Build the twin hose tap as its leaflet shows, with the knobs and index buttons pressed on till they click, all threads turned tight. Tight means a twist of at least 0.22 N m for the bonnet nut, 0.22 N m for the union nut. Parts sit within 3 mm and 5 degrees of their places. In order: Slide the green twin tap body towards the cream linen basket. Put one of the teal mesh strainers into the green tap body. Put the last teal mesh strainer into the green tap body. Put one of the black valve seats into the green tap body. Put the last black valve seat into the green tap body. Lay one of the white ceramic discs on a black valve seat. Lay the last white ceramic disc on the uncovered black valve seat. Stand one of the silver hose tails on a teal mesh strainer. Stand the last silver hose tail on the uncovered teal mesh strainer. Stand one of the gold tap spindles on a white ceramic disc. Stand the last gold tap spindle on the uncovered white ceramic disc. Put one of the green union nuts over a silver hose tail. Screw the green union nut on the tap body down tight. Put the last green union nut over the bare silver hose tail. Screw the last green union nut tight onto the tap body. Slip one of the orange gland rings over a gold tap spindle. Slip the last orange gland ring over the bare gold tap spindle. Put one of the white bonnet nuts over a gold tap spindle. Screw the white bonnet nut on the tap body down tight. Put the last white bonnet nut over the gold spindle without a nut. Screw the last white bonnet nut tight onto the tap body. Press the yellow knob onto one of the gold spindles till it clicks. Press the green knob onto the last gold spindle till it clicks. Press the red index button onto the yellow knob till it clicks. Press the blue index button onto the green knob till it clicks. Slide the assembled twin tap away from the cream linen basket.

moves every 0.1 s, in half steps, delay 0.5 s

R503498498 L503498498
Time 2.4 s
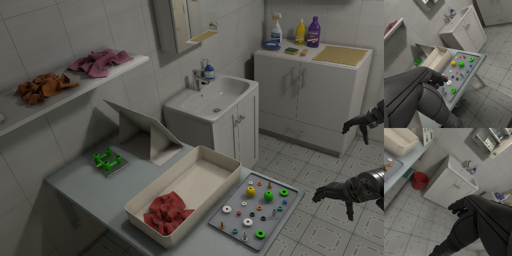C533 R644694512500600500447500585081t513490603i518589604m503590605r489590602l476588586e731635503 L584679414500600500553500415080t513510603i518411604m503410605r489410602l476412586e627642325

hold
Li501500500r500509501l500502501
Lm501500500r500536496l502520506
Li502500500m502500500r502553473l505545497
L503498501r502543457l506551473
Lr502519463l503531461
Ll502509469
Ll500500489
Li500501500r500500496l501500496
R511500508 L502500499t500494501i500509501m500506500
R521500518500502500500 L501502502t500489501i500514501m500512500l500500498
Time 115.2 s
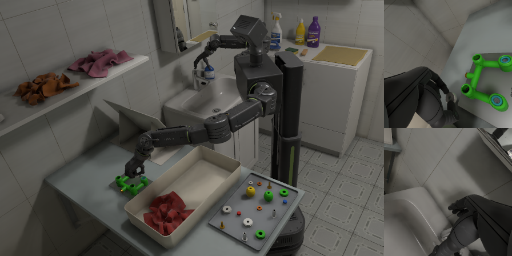C533 R497699740500600500407500536081t513490603i518589604m503590605r489590602l476588586e594667729 L414720514505600501596495528007t514476591i515449592m505463556r492465550l482466545e507662505

hold
hold
hold
L492512502500498500500
L482524505500496500500
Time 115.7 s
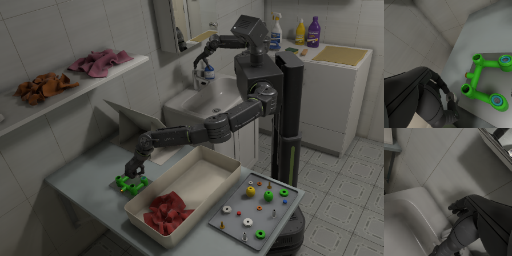C533 R497699740500600500407500536081t513490603i518589604m503590605r489590602l476588586e593667730 L413721514505600501596495528007t515476591i515448592m505463556r492465550l482466545e507663506

L471536507500494500500
L464544510500494500500
L464548510500494500500
L470544509500494500500
L477538506502494501500
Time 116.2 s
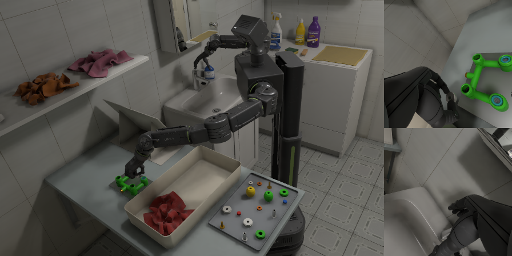C533 R497699740500600500407500536081t513490603i518589604m503590605r489590602l476588586e593667730 L413722514505600501596495528007t515476591i515448592m505463556r492465550l482466545e507663506

L486530503
L494520501
hold
hold
hold
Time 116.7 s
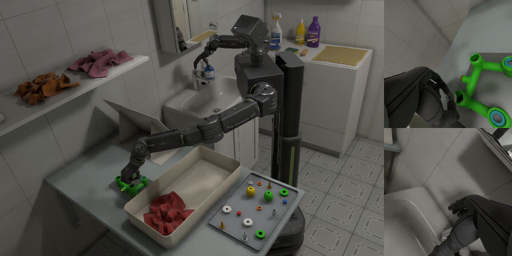C533 R497699740500600500407500536081t513490603i518589604m503590605r489590602l476588586e593667730 L406731516506600502594494532007t515476591i515448592m505463556r492465550l482466545e500669515

hold
L504504498491498506500
L504508498486500510500
L504512498486500510500
L504510498
L503510499
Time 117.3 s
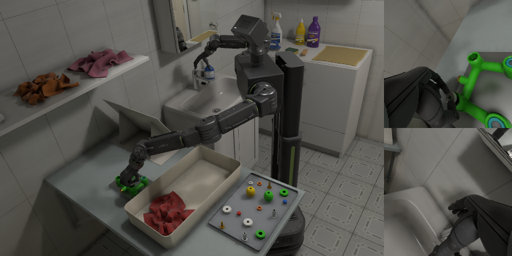C533 R497699740500600500407500536081t513490603i518589604m503590605r489590602l476588586e593667730 L404734517505600502594494533007t515476591i515448592m505463556r492465550l482466545e497672519

L503508499500500500500
hold
hold
hold
Lt500497498i500502499
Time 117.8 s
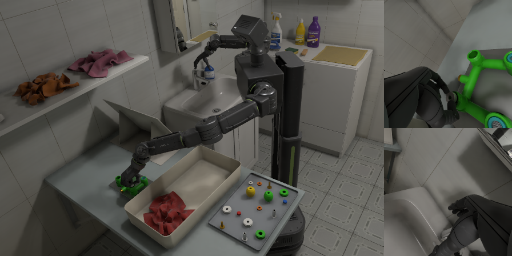C533 R497699740500600500407500536081t513490603i518589604m503590605r489590602l476588586e593667730 L404736516500600495594501534007t515476591i515448592m505463556r492465550l482466545e498672517

Lt500499500i500501500
Lt500501500i500499500
Lt500502500
Lt500503500i500498500
Lt500501500i500498500
Li500498500
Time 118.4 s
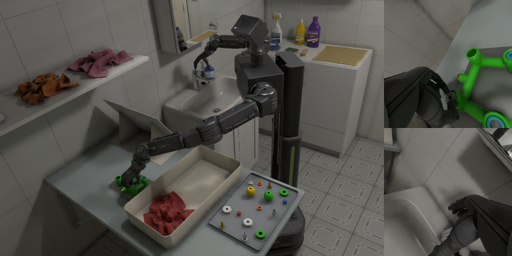C533 R497699740500600500407500536081t513490603i518589604m503590605r489590602l476588586e593667730 L404737516500600495594501534007t515476591i515448592m505463556r492465550l482466545e498673517

Li500498500
hold
hold
L502490497502500501500
L502482494504500501500
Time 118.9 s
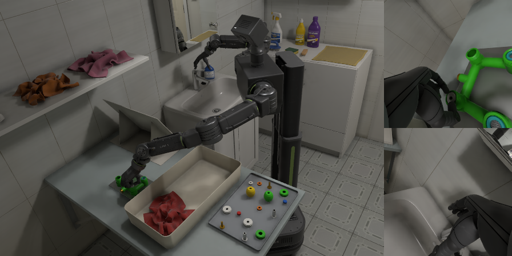C533 R497699740500600500407500536081t513490603i518589604m503590605r489590602l476588586e593667730 L404737516500600495594501534010t515478591i515447592m505463556r492465550l482466545e498673517

L501476484i500499500m500500502r500500502l500500501
L500478476504500501500i499499500m500500504
L500484468504500501500t499499500m500500505l500500501
L500492468506500502500m500500504r500500502l501502503
L500498476504500501500
Lr500500502l500501503
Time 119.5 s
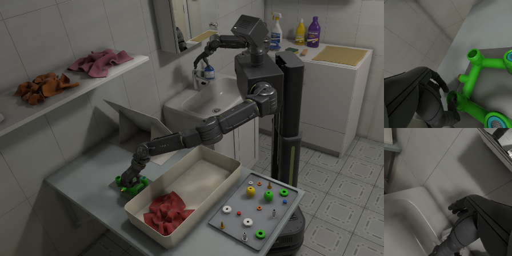C533 R497699740500600500407500536081t513490603i518589604m503590605r489590602l476588586e593667730 L404736516500600496594501534011t515478591i515445592m505463556r492465550l482466545e498672517

Lm500500501r500500502
Ll500500501
hold
Lr500501501
L509494501t500504500i500497500
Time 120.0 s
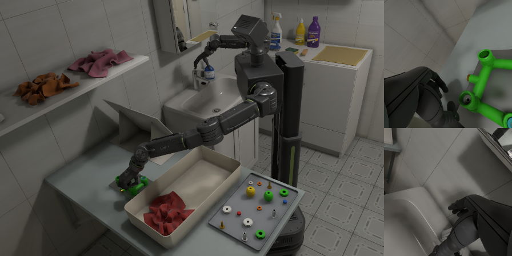C533 R497699740500600500407500536081t513490603i518589604m503590605r489590602l476588586e593667730 L403733511500600500594500534010t514477591i514444592m505463561r492466553l482467548e499672516

L521488502e513480477
L537478506
L555470508
L573460510
L589452511
L604444514
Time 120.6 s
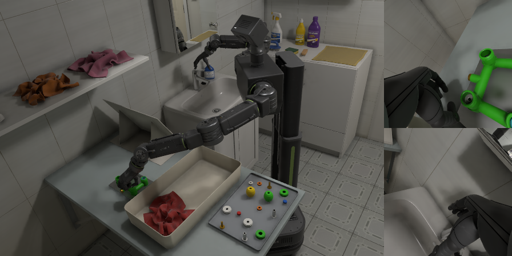C533 R497699740500600500407500536081t513490603i518589604m503590605r489590602l476588586e593667730 L404733510500600500594500534013t514478591i514442592m505463562r492466556l482467550e499673516

L616444518e588460429
L613458518
L596482514
L568502510
L537508506
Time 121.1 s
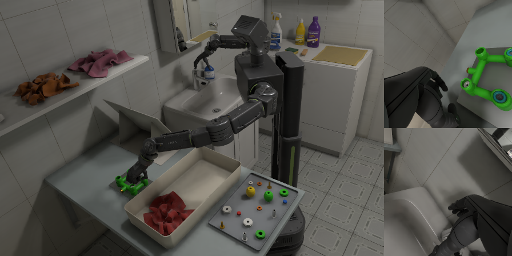C533 R497699740500600500407500536081t513490603i518589604m503590605r489590602l476588586e593667730 L417726512499600500594501534016t514480591i514441592m505463562r492467556l482467550e509665504

hold
hold
hold
hold
B499500501
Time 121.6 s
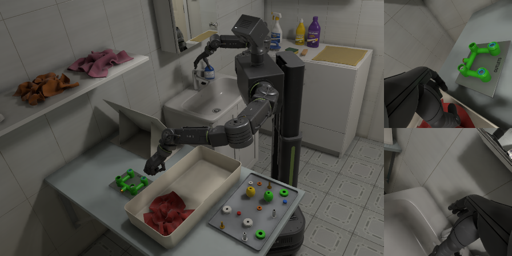C533 R497699740500600500407500536081t513490603i518589604m503590605r489590602l476588586e593667730 L436720515499600500594501534016t514481591i514441592m505463562r492467556l482467550e525660492

B493496509
L503498499 B482490523
B470483539
B460476552
B453471562
B449469567
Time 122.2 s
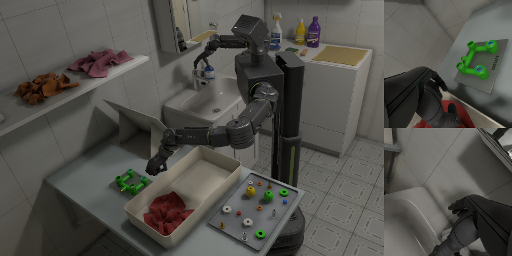C533 R497699740500600500407500536081t513490603i518589604m503590605r489590602l476588586e593667730 L437721516500600500594500534016t514481591i514441592m505463562r492467556l482467550e526660491

B449469568
B452470564
B458474556
B466480544
B478488528
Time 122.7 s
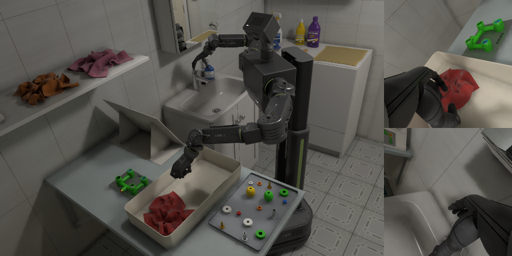C533 R494699738500600500402500521081t513490603i518589604m503590605r489590602l476588586e591667743 L470721507500600500588500548016t514481591i514441592m505463562r492467556l482467550e561660497

B491495512
hold
hold
hold
hold
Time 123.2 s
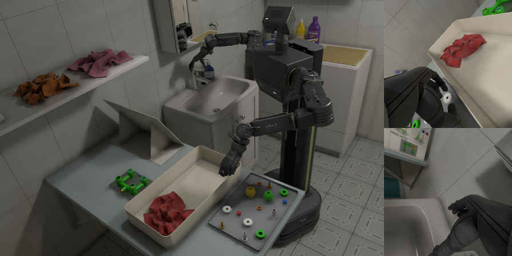C533 R490699736500600499400500499081t513490603i518589604m503590605r489590602l476588586e583667760 L517720505500600500575500566016t514481591i514441592m505463562r492467556l482467550e608660514

hold
L518508512
L531526518
L551544531
L567556540
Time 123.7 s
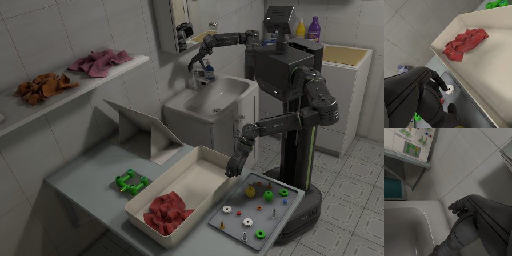C533 R489699734500600500400500497081t513490603i518589604m503590605r489590602l476588586e582667762 L520721504500600500574500567016t514481591i514441592m505463562r492467556l482467550e612660516

L574564547
L570568545
L556568537
L542564527
L527556518
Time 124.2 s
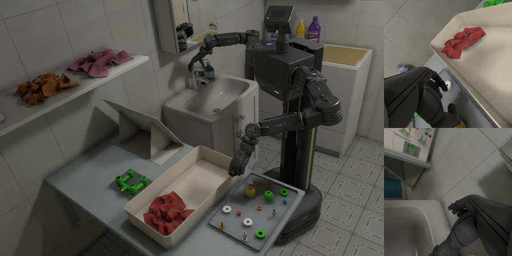C533 R489699735500600500400500497081t513490603i518589604m503590605r489590602l476588586e582667762 L524724507500600500574500567016t514481591i514441592m505463562r492467556l482467550e616662516

L517544511e493508500
L508528504
hold
hold
hold
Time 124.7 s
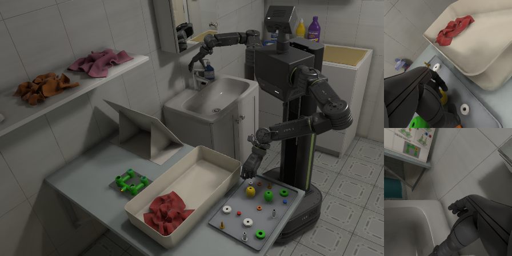C533 R489699735500600500400500497081t513490603i518589604m503590605r489590602l476588586e582667762 L537738515500600500574500567016t514481591i514441592m505463562r492467556l482467550e624668515

hold
L502508499
L498518497
L498526497
L499524498
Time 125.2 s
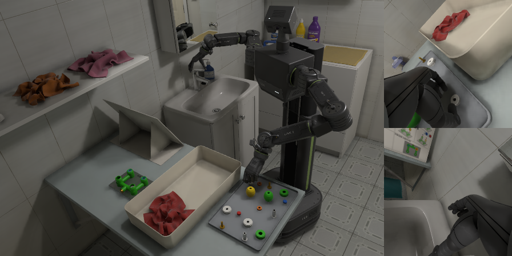C533 R489699735500600500400500497081t513490603i518589604m503590605r489590602l476588586e582667762 L539744516500600500574500567016t514481591i514441592m505463562r492467556l482467550e624669515

L502518499498502501500
L503512501
L503506501
L501502502500500500500
hold
hold
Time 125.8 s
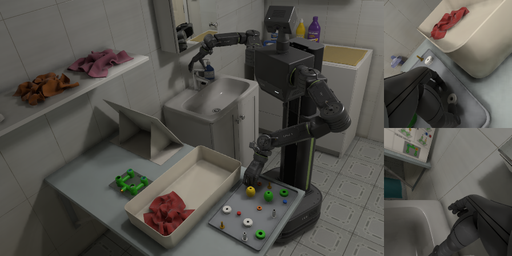C533 R489699735500600500400500497081t513490603i518589604m503590605r489590602l476588586e582667762 L539748516500600500574500567016t514481591i514441592m505463562r492467556l482467550e622670515

hold
Lt500497500i500503500
Lt500495500i500505500
Li500505500
Li500505500
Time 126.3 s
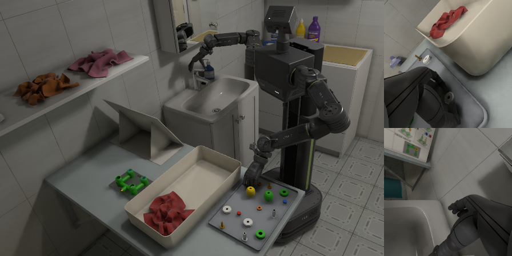C533 R489699735500600500400500497081t513490603i518589604m503590605r489590602l476588586e582667762 L539750516500600500574500567016t514481591i514441592m505463562r492467556l482467550e621671515

Lt500498500i500505500
Lt500502500i500501500
Lt500500499i500502499m500500499r500500499
Lt500499498i500502498m500500497r500500497l500500498
Lt501496498i501504498l501500498
L503490501m500500497
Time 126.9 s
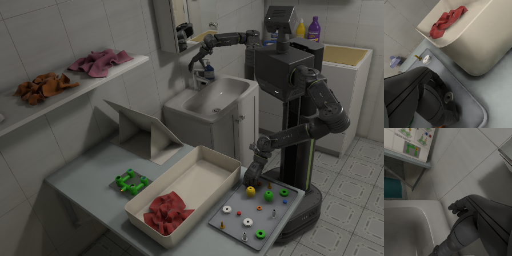C533 R489699735500600500400500497081t513490603i518589604m503590605r489590602l476588586e582667762 L539750516500600500574500567009t514476591i515446592m505463562r492467556l482467550e621671515

L503478501t500497500m500500497r500500498l501499498
L502462499r500500498
L499450498i500503499m500500498
L493436497r500499498l500499499
L486424493
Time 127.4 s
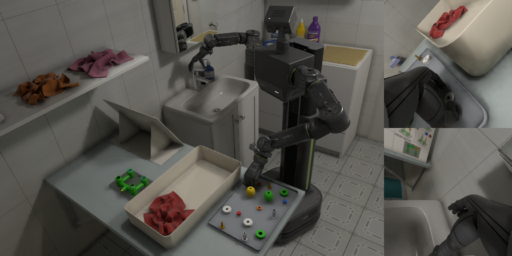C533 R489699735500600500400500497081t513490603i518589604m503590605r489590602l476588586e582667762 L539750516500600500574500567008t514476590i515448591m506463559r492467553l482467548e621671515

L471414488502502499500
L456410481e478468500
L434410472502504496500e452464500
L415416463e430462503
L396430456502504496500t501496498i501504499r499499499e407466509
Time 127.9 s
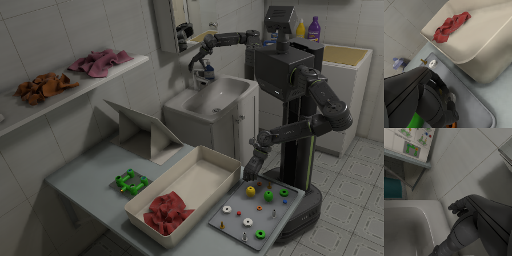C533 R489699735500600500400500497081t513490603i518589604m503590605r489590602l476588586e582667762 L538740515500600500574500567007t514476591i515448591m506463556r492466550l483466546e624668515

L386444451502504499500e390472515
L378462449502504499500
L379478448500504500500
L400504458
L430526470500502500500
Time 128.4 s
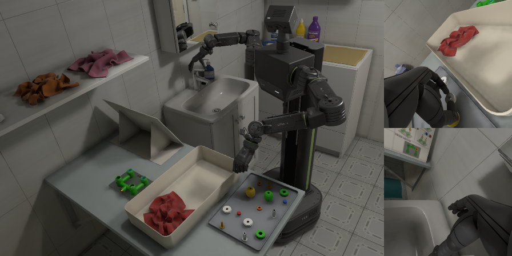C533 R489699735500600500400500497081t513490603i518589604m503590605r489590602l476588586e582666762 L526723510502600501575498566007t514476591i515448591m506463556r492466550l482466545e618662515

L462528482
hold
hold
hold
hold
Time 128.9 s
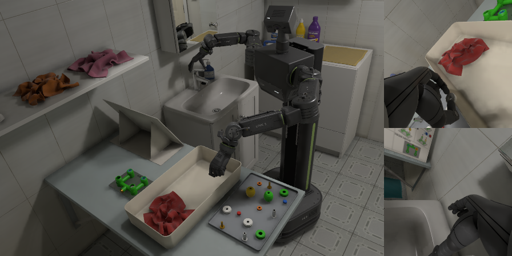C533 R489699735500600500400500497081t513490603i518589604m503590605r489590602l476588586e582667762 L501717500504600503577495563007t515475590i515448592m506463556r491465549l482466545e594659520

hold
hold
B501500499
B506503492
B516507479
B528512464
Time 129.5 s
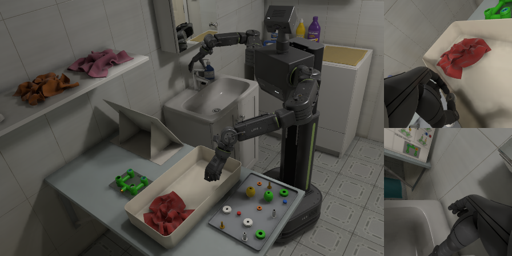C533 R489699735500600500400500497081t513490603i518589604m503590605r489590602l476588586e582667762 L498720498504600503577495563007t515475590i515448592m506463556r491465549l482466545e588662522

B539516451
B548519440
B554521432
B557522428
B557522428
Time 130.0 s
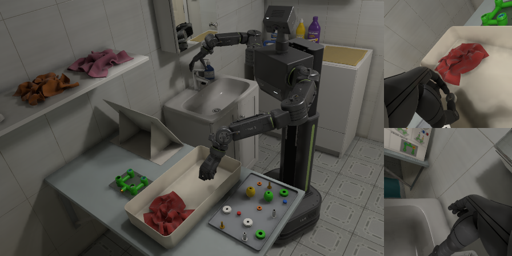C533 R491699737500600499400500501081t513490603i518589604m503590605r489590602l476588586e583667760 L490720500504600502580496560007t515475590i515448592m506463556r491465549l482466545e583662521

B554521432
B548519438
B541516448
Lt500497499 B531512461
B519508476
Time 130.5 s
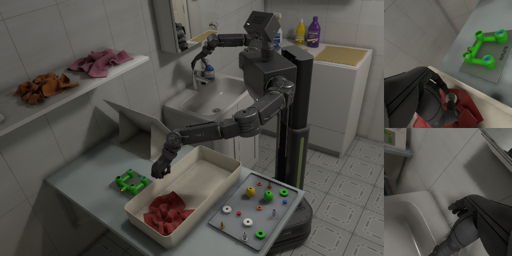C533 R494699741500600500403500525081t513490603i518589604m503590605r489590602l476588586e590667744 L437721512505600502592495539007t515475590i515448592m506463556r491465549l482466545e536662511

B507503490
hold
hold
hold
hold
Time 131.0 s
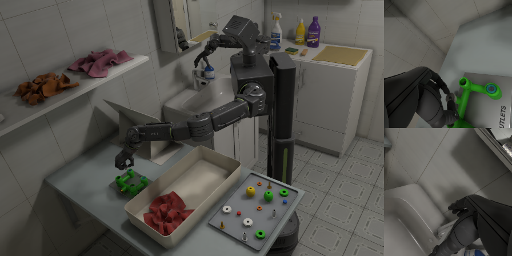C533 R497699745500600500410500543081t513490603i518589604m503590605r489590602l476588586e594667728 L397721531505600501598495521007t515475591i515448592m506463556r491465549l482466545e491662511

hold
hold
hold
hold
hold
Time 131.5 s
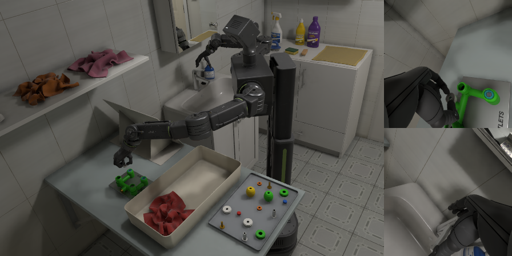C533 R499699746500600500410500544081t513490603i518589604m503590605r489590602l476588586e594667726 L397720532505600501598495520007t515476591i515448592m506463556r491465549l482466545e488662511

hold
L489512499
L477522501
L462536502
L455546503500500500500
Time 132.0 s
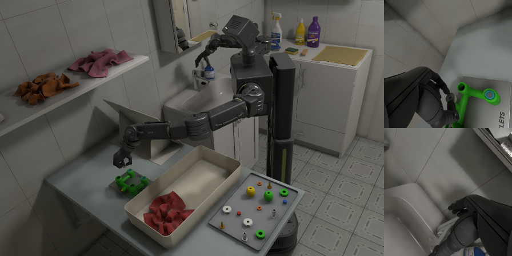C533 R499699746500600500410500544081t513490603i518589604m503590605r489590602l476588586e594667727 L397720532505600501598495520007t515476591i515448592m506463556r491465549l482466545e488662511

L455548503
L462546502500500500500
L472538501
L482532499
L491520500
